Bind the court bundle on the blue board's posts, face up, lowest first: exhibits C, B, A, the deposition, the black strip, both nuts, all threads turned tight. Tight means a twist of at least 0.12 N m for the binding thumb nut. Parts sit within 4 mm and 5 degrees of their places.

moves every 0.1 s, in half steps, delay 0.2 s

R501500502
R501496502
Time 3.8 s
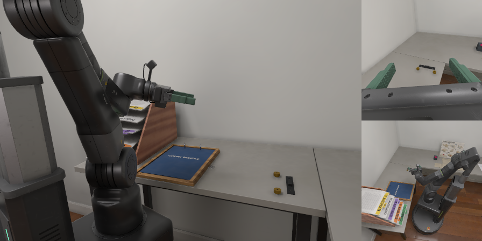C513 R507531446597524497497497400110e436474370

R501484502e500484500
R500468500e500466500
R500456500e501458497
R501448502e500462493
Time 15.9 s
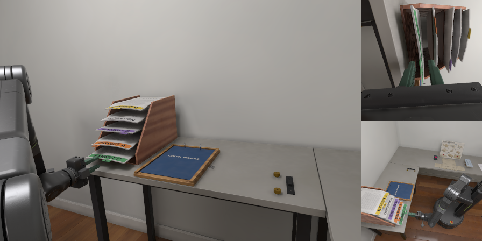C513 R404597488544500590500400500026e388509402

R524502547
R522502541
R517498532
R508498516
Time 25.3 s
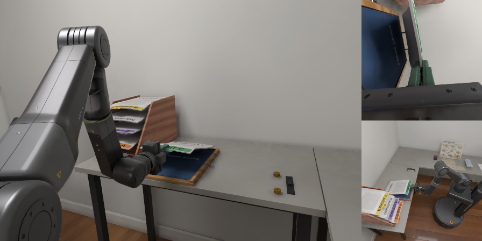C513 R480581471544500590500400500003e439489404

R498524494495500503500
R499536496492500506500
R498546497487500506500
R497548492486500507500
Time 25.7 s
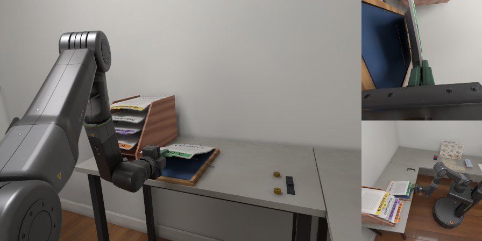C513 R479586470544504590502400503003e439491406

R496544491486500507500
R496540491486500507500
R497534492489500505500
R498518494492500503500
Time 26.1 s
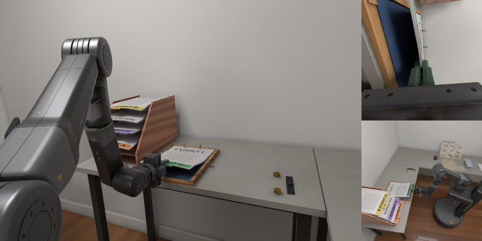C513 R478597469543517589508402516003e438495408

hold
hold
R501498497
hold
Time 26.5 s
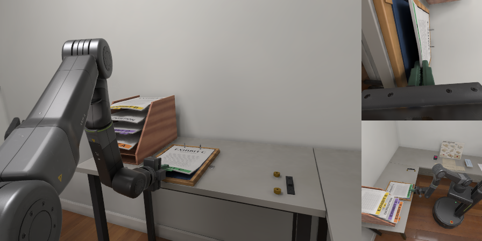C513 R478600468543521588509402519003e438495408

hold
hold
R502500499
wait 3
R501496497500500500510
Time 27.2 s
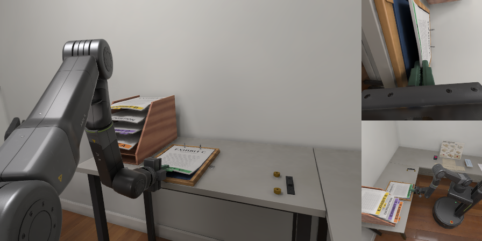C513 R478600469543521588509402519003e439496408

hold
hold
hold
R494498487
R485496467
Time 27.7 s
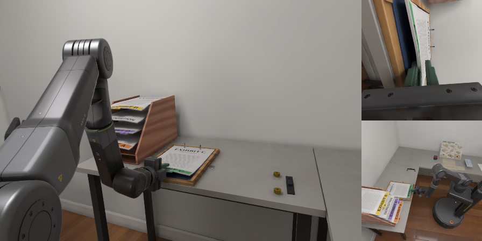C513 R478600469543521588509402519014e439496408

R473490446
R462484429
R460466443504500499513
R464436486508500497500
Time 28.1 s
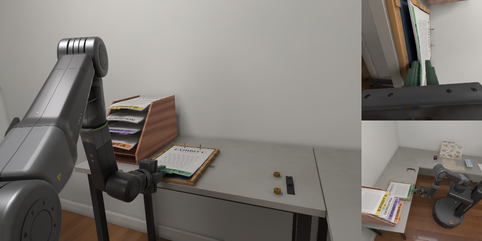C513 R474599460543521588509402519014e436494407

R469416523509500496500
R473410542509500496500
R477410549509500496500
R478410550507500496500
